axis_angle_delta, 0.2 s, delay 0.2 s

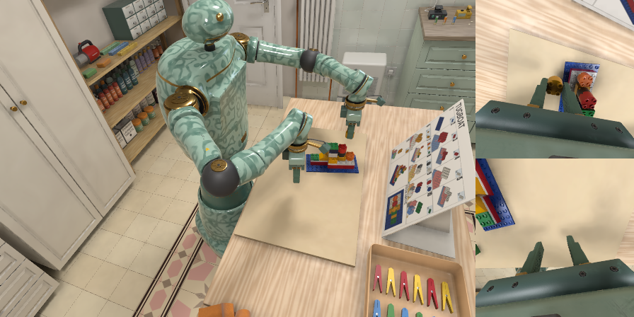R 422 -200 121, 0 0 -100, 21 -98 0, 46. L 569 70 109, 1 0 -100, 7 -100 0, 29. Base. Camera 559 -859 834, -34 65 -68, 93 36 -13

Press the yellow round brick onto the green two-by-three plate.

right position: 0.0 0.0 0.0
left position: -3.8 -7.1 3.9; rotation: 0.03 0.06 1.00 6.2; gripper: 0.0
base: 0.0 0.0 0.0
